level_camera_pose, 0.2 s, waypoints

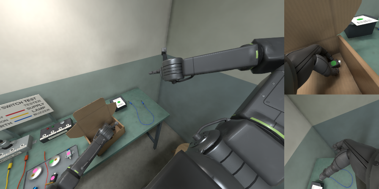R 84 242 472, -57 47 68, 82 29 49, 81, tips 13 -10 103, 18 89 104, 3 90 105, -11 90 102, -24 88 86. L -230 664 398, 27 89 37, 81 0 -59, 18, tips 13 -18 105, 13 -60 105, 5 -37 60, -9 -34 53, -19 -33 48. Base. Camera 1503, 0 64 77, 100 0 0
R521560368443547568582529549081t500500500i500500500m500500500r500500500l500500500 L442666349527589537581500441018t500500500i500500500m500500500r500500500l500500500 B500500500

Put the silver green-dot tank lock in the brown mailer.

L442665350527589537581500441018r500500501
